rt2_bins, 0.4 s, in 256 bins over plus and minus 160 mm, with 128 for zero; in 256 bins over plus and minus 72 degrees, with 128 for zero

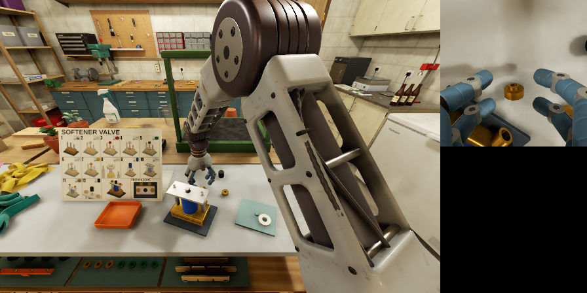R 791 272 50, 0 0 -100, 38 -92 0, 44, tips 18 -30 146, 18 30 146, -18 30 147, -18 -30 147. Camera 287 190 552, 84 0 -54, 0 -100 0

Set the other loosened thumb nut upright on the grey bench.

0 128 128 109 128 128 128 193 128 134 128 128 122 128 128 122 128 128 133 128
